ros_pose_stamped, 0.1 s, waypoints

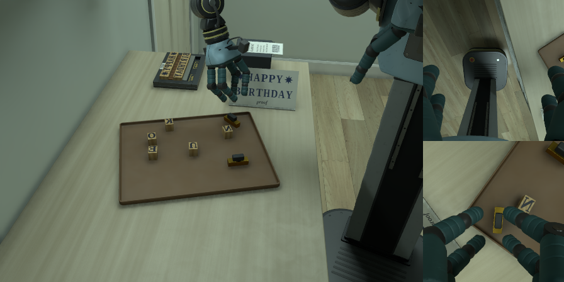R 199 -445 88, 11 39 -91, 96 -28 -1, 20, tips 19 -18 131, 19 18 131, -19 18 131, -19 -18 131. L 404 -80 326, 0 0 -100, 0 -100 0, 112, tips 19 66 131, 19 -66 131, -19 -66 131, -19 66 131. Base. Camera 1010 -82 629, -70 -37 -61, -47 88 1
right_pose: {position: {x: 0.1993, y: -0.4452, z: 0.0882}, orientation: {x: -0.782, y: -0.587, z: -0.165, w: 0.128}}
right_gripper: {position: 0.0200}
right_thumb: {thumb_x: 0.0187, thumb_y: -0.0182, thumb_z: 0.1311}
right_index: {index_x: 0.0186, index_y: 0.0180, index_z: 0.1309}
right_middle: {middle_x: -0.0186, middle_y: 0.0181, middle_z: 0.1311}
right_ring: {ring_x: -0.0186, ring_y: -0.0175, ring_z: 0.1309}
left_pose: {position: {x: 0.4041, y: -0.0795, z: 0.3263}, orientation: {x: -1.000, y: 0.000, z: 0.001, w: 0.001}}
left_gripper: {position: 0.1117}
left_thumb: {thumb_x: 0.0186, thumb_y: 0.0661, thumb_z: 0.1310}
left_index: {index_x: 0.0186, index_y: -0.0661, index_z: 0.1310}
left_middle: {middle_x: -0.0186, middle_y: -0.0661, middle_z: 0.1310}
left_ring: {ring_x: -0.0186, ring_y: 0.0661, ring_z: 0.1310}
base: {forward: 0.0000, left: 0.0000, turn_left: 0.000}

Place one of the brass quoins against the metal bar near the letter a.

right_pose: {position: {x: 0.2123, y: -0.4307, z: 0.0633}, orientation: {x: -0.795, y: -0.567, z: -0.176, w: 0.124}}
right_gripper: {position: 0.0196}
right_thumb: {thumb_x: 0.0187, thumb_y: -0.0176, thumb_z: 0.1312}
right_index: {index_x: 0.0186, index_y: 0.0176, index_z: 0.1310}
right_middle: {middle_x: -0.0186, middle_y: 0.0176, middle_z: 0.1310}
right_ring: {ring_x: -0.0186, ring_y: -0.0185, ring_z: 0.1308}
left_pose: {position: {x: 0.4038, y: -0.0798, z: 0.3263}, orientation: {x: -1.000, y: 0.000, z: 0.000, w: 0.000}}
base: {forward: 0.0001, left: -0.0007, turn_left: 0.001}
